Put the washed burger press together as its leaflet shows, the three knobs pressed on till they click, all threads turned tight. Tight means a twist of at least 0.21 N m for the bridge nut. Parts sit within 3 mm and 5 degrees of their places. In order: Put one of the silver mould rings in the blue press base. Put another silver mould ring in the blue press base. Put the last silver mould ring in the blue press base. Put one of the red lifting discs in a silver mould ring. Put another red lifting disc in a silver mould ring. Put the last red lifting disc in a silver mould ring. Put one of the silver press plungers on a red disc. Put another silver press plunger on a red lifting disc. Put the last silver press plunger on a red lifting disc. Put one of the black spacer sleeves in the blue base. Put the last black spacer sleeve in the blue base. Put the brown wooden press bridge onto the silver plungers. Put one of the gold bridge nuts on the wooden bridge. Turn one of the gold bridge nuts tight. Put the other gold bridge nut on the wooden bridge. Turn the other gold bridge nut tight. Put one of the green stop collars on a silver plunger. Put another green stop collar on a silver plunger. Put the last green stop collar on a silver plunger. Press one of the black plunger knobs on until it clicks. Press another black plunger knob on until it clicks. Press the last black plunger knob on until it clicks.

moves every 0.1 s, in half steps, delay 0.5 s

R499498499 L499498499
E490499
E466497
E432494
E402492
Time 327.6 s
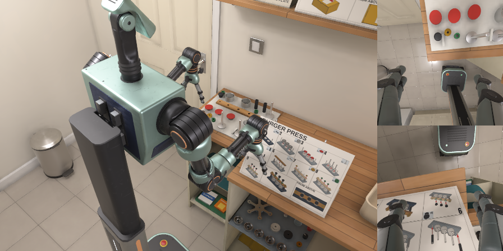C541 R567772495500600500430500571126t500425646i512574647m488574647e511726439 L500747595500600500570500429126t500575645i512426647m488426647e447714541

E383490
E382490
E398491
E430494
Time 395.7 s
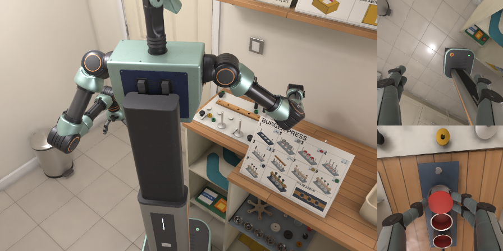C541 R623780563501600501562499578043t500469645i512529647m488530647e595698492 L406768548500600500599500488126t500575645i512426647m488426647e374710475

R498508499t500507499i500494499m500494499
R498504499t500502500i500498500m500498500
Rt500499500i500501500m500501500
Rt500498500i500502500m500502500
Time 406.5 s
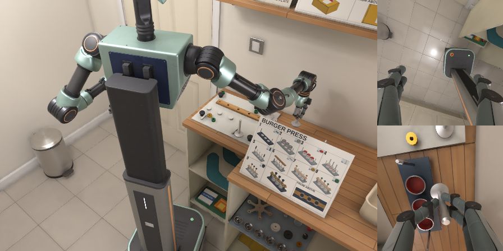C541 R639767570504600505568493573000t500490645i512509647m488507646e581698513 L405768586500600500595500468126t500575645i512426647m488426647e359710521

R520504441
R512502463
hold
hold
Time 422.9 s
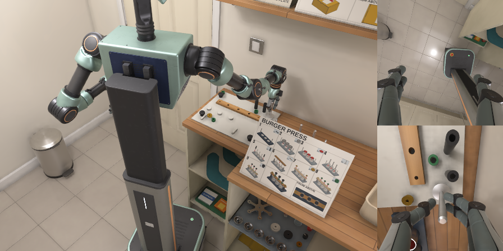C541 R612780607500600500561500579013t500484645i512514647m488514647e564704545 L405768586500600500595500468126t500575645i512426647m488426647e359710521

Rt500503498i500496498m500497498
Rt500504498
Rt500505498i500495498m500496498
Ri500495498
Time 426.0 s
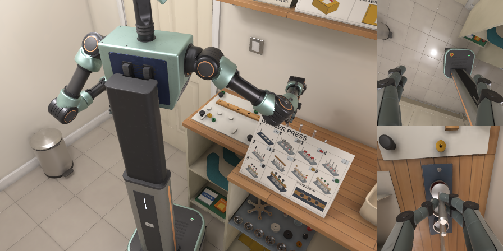C541 R623767563504600506562493578000t500490645i512506647m488507646e583692492 L405768585500600500595500468126t500575645i512426647m488426647e359710521

R496518500
R496520498
R498520499
R498518499
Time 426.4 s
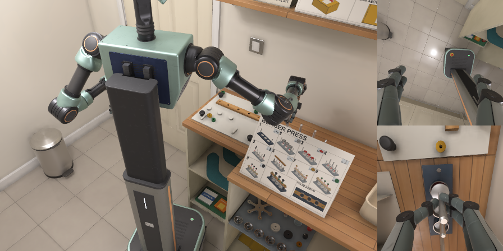C541 R623767563503600505562494578000t500490645i512506647m488507646e582693493 L405768586500600500595500468126t500575645i512426647m488426647e359710521

R498516499
R498508499
hold
hold
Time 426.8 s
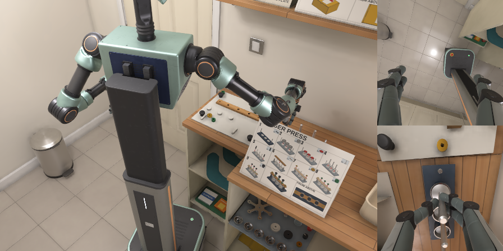C541 R623772563501600504562496578000t500490645i512506647m488507646e580697495 L406768586500600500595500468126t500575645i512426647m488426647e359710521

hold
Rt500501499i500500499m500501500
R498496499t500495500i500507500m500507500
Rt500491500i500512499m500511500
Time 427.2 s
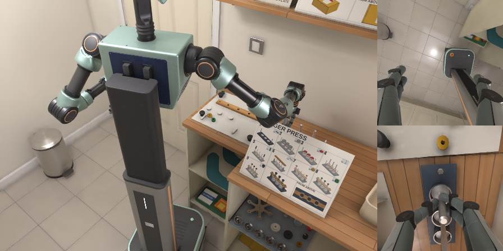C541 R623775563501600504562496578000t500490645i512506647m488507646e579699496 L405768586500600500595500468126t500575645i512426647m488426647e359710521

Rt500490501i500512500m500511501
Rt500494500
R498494499i500504500m500503500
R498480499i500501500
R497462496
R497442496
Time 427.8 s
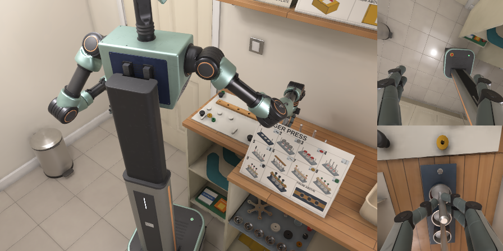C541 R623775563501600504562496578009t500486645i512511646m488512646e579699496 L405768586500600500595500468126t500575645i512426647m488426647e359710521

R498430499t500496500i500504500m500504500
R505438507495500502500t500495500m500505500
R514454516491500504500i500504500
R511476514
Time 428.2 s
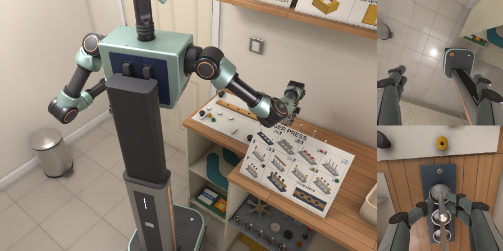C541 R623774563501600504562496578022t500480645i512519646m488519647e580698496 L405768586500600500595500468126t500575645i512426647m488426647e359710521

R504492506497500501500
hold
hold
R497496496
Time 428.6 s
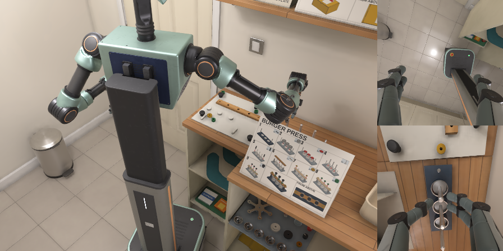C541 R624761564501600503562497578027t500477645i512522646m488521646e584690494 L405768585500600500595500468126t500575645i512426647m488426647e359710521

hold
hold
R496498498
hold
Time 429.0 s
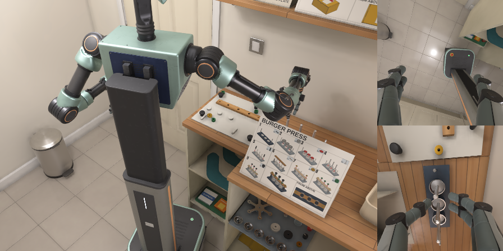C541 R625758566500600500562500578031t500475645i512524647m488524646e584692498 L406768586500600500595500468126t500575645i512426647m488426647e359710521

hold
hold
B500502508
B501506524
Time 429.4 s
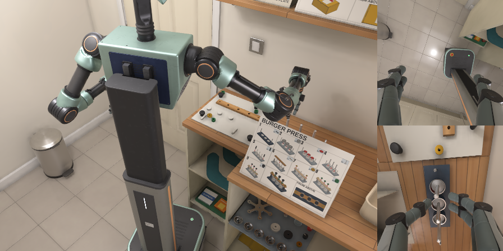C541 R625758565500600500562500578032t500475645i512524647m488524646e584692498 L405768586500600500595500468126t500575645i512426647m488426647e359710521

B501511541
B502514553
B502516560
B502517563
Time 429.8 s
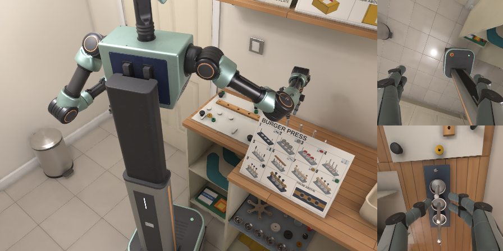C541 R625758566500600500562500579032t500475645i512524647m488524646e584692497 L405768586500600500595500468126t500575645i512426647m488426647e359710521

B501516558
B501512546
B501507530
B500503513
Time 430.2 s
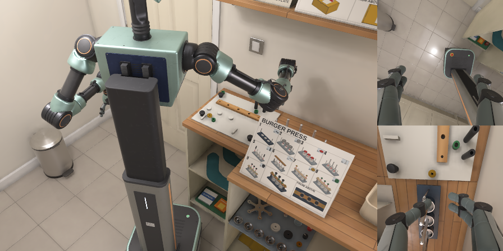C541 R612758590500600500551500586032t500475645i512524647m488524646e581692513 L392768580500600500598500481126t500575645i512426647m488426647e355710512

hold
hold
R500498500
hold
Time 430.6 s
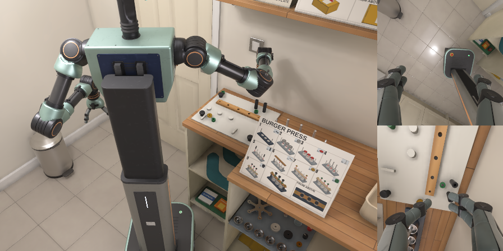C541 R591758616500600500536500593032t500475645i512524647m488524646e573692538 L375768572500600500600500497126t500575645i512426647m488426647e350710497

hold
hold
hold
hold
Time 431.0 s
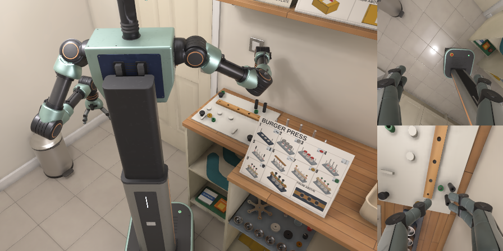C541 R590758618500600500535500594032t500475645i512524647m488524646e572692541 L375768571500600500600500498126t500575645i512426647m488426647e350710495

R504516507
R509534517
R512550525
R515560531
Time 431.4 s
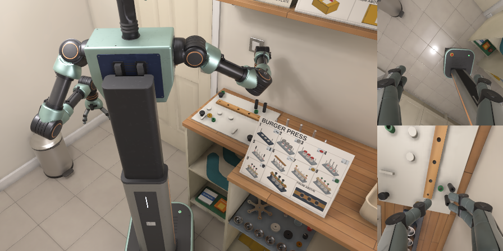C541 R590758618500600500535500594032t500475645i512524647m488524646e572692541 L374768571500600500600500498126t500575645i512426647m488426647e350710495

R513558529
R510544524
R504522510
R500506500
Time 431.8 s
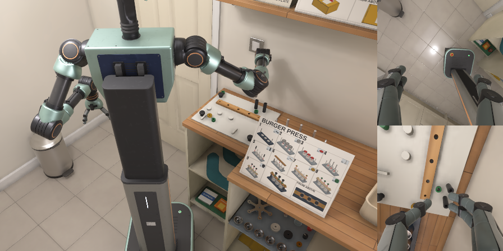C541 R592763620499600500536500593032t500475645i512524647m488524646e569696544 L375768571500600500600500498126t500575645i512426647m488426647e350710495

hold
hold
R499516499
R499534501t500503500i500496500m500496500
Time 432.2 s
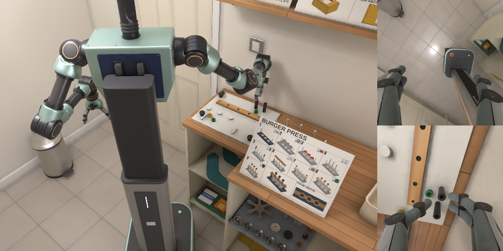C541 R594774626499600499536501593032t500475645i512524647m488524646e560702556 L375768571500600500600500498126t500575645i512426647m488426647e350710495

R499538501t500504500i500495500m500495500
R499532499
R499518496t500504500i500495500m500495500
Rt500504500i500495500m500495500
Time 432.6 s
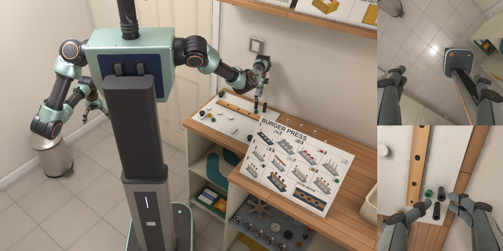C541 R594775626500600500535500594032t500475645i512524647m488524646e560702556 L375768571500600500600500498126t500575645i512426647m488426647e350710495

Rt500504500i500495500
R499496499t500504500i500495500m500495500
Rt500504500i500495500m500495500
Rt500504500i500495500m500495500
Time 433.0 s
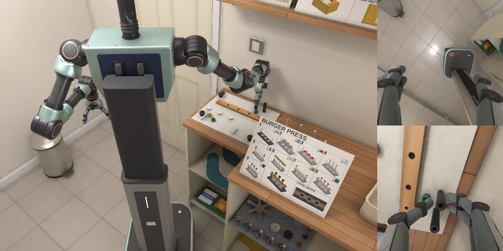C541 R594783627499600500535500593024t500478645i512520647m488520646e557703560 L375768571500600500600500498126t500575645i512426647m488426647e350710495

Rt500499500i500495500m500495500
Rt500502499i500498499m500498499
Rt500506498i500497498m500497498
Rt500510496i500496497m500496497
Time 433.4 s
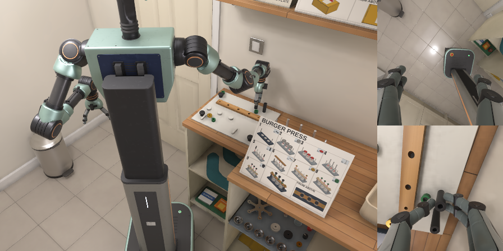C541 R595784626500600500535500594015t500483645i512515647m488515646e556704560 L375768571500600500600500498126t500575645i512426647m488426647e350710495

hold
Rt500508497i500494498m500494498
hold
hold
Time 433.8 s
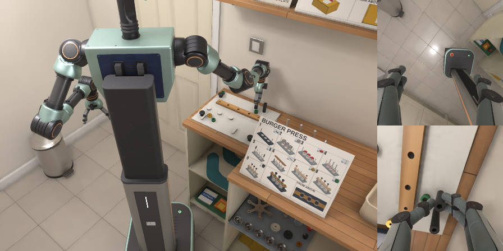C541 R594784627500600500535500594011t500483645i512511647m488511647e556704560 L375768571500600500600500498126t500575645i512426647m488426647e350710495

R499498499
hold
hold
R499474499
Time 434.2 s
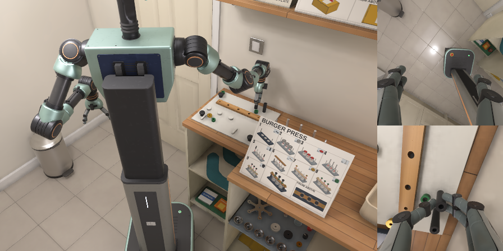C541 R595784627500600500535500594009t500486644i512512646m488512646e556704560 L375768571500600500600500498126t500575645i512426647m488426647e350710495

R501448499
R511428491501496499500
R520420483501494499500
R534422474503492500500
R546432467503492500500
R546444467503494500500
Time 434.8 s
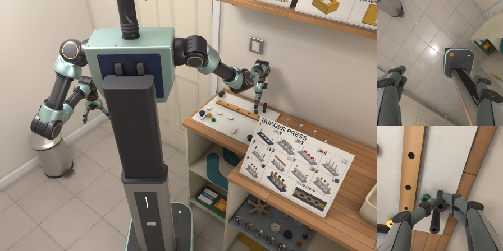C541 R594782627500600500536500593009t500486645i512512646m488512646e557703560 L375768571500600500600500498126t500575645i512426647m488426647e350710495

R539460471501494501500
R524476481
R506490494
hold
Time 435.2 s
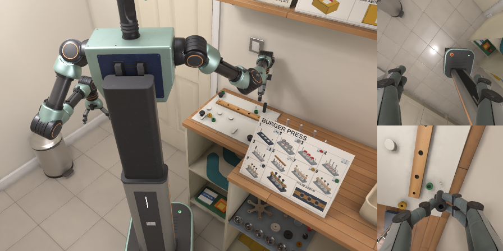C541 R599766624501600501532498595009t500486645i512512646m488512646e566697551 L375768571500600500600500498126t500575645i512426647m488426647e350710495

hold
B500499499
B499496491
B498489477
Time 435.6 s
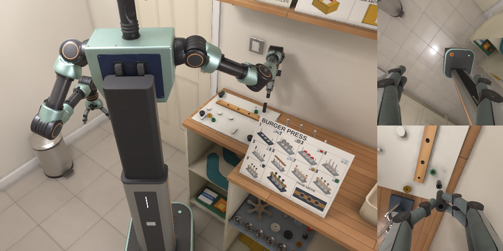C541 R608757618501600503527497596009t500486645i512512646m488512646e572689546 L375768571500600500600500498126t500575645i512426647m488426647e350710495

B497481462
B497474450
B496469440
B494466434
